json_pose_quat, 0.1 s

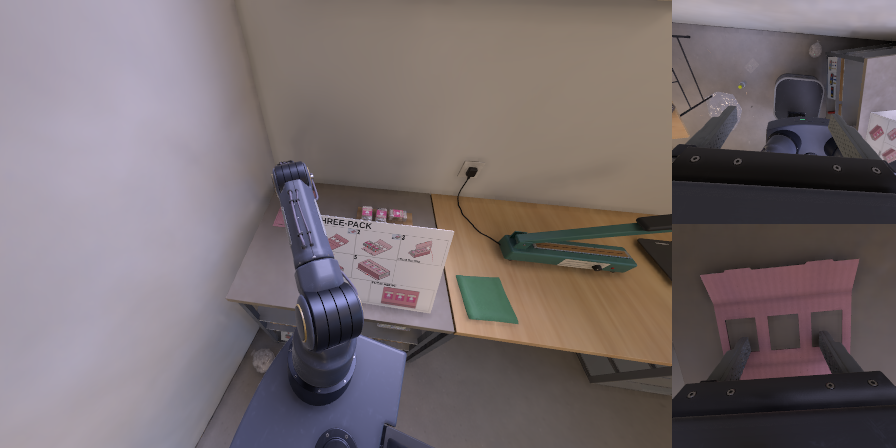R 437 -724 14, 5 -22 -98, -98 -21 0, 82. L 411 172 548, 0 0 -100, 0 -100 0, 110. Base. Head -70 51. Camera -1 -74 776, 22 -59 -77, -94 -35 0
{"right": {"position": [0.437, -0.724, 0.014], "rotation": [0.070, 0.774, -0.623, 0.087], "gripper": 0.082}, "left": {"position": [0.411, 0.172, 0.548], "rotation": [0.000, -1.000, 0.000, 0.001], "gripper": 0.110}, "base": [0.000, 0.000, 0.000], "head": [-1.214, 0.884]}

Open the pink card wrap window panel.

{"right": {"position": [0.431, -0.696, 0.010], "rotation": [0.022, 0.780, -0.625, 0.028]}, "left": {"rotation": [0.000, -1.000, 0.000, 0.000]}, "head": [-1.212, 0.883]}
